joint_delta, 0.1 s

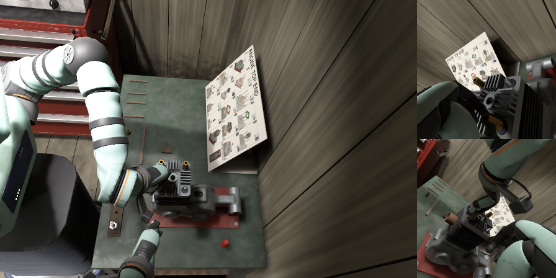R joints 70 80 -28 112 138 -79 5, 475 -185 1082, 7 20 -98, 36 91 21, 14, tips 14 20 91, 14 58 92, 6 36 62. L joints 145 22 -106 86 145 -114 168, 484 -29 1046, 2 4 -100, -64 -76 -5, 3, tips 15 -27 89, 15 -49 91, 5 -37 59. Torso joints 179. Base. Camera 512 -331 1797, 12 51 -85, 99 -2 13

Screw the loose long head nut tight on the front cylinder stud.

R505496497499497499504499t500500500i500500500m500500500 L542484442491525558466497t501491497i501507496m500500497
